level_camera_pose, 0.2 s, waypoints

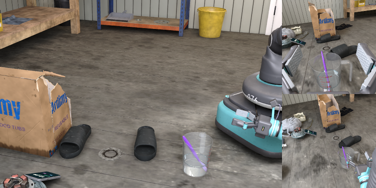R 364 594 1208, -92 -13 38, 37 7 93, 96. Camera 856, 1 39 92, 100 -2 0
R591649552408487538537507593096

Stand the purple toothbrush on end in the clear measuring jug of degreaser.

done
